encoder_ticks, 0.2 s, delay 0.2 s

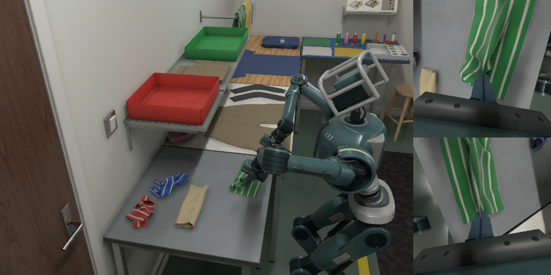R joints 106 51 -121 137 -131 58 12, 403 -135 44, 50 22 -84, 86 -8 50, 2. L joints 114 28 -125 121 -110 48 3, 439 61 42, 38 -21 -90, -91 9 -40, 2. Torso joints 298. Base. Camera 267 1436 1095, 22 -83 -51, -97 -24 -3
3252,2627,676,3611,554,2713,2182,2,3345,2370,624,3420,793,2598,2081,2,298,0,0,2048

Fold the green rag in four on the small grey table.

3248,2627,675,3613,550,2716,2186,0,3360,2332,643,3356,960,2644,1967,0,298,0,0,2048
